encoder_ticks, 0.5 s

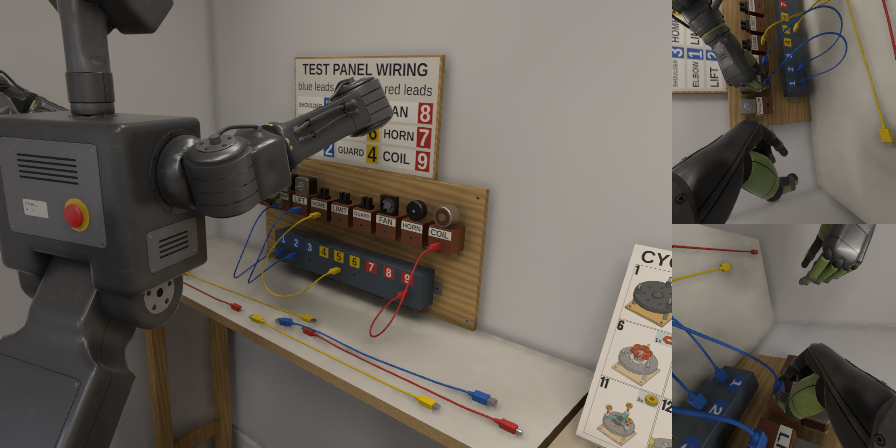R joints 108 20 -117 101 41 -38 24, 571 16 192, 68 -18 -71, 24 97 -1, 1, tips 17 36 123, 16 60 125, 7 45 63, -10 43 56, -22 42 51. L joints 132 61 -145 127 34 -31 21, 499 245 198, 64 30 -71, -43 90 0, 16, tips 15 -25 124, 16 -69 125, 6 -44 74, -10 -40 66, -21 -39 60. Torso joints 410. Base. Camera -578 -670 509, 88 40 -27, 42 -91 1
3276,2275,712,3199,2520,1616,2322,1,17,36,123,16,60,125,7,45,63,-10,43,56,-22,42,51,3550,2743,401,3495,2430,1692,2283,16,15,-25,124,16,-69,125,6,-44,74,-10,-40,66,-21,-39,60,410,0,0,2048

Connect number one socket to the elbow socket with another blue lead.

3268,2273,722,3203,2502,1590,2341,0,20,72,103,24,21,102,6,44,63,-10,43,56,-21,41,51,3550,2743,401,3494,2430,1692,2283,16,16,-25,124,15,-69,125,6,-43,74,-10,-40,66,-21,-39,60,410,0,0,2048
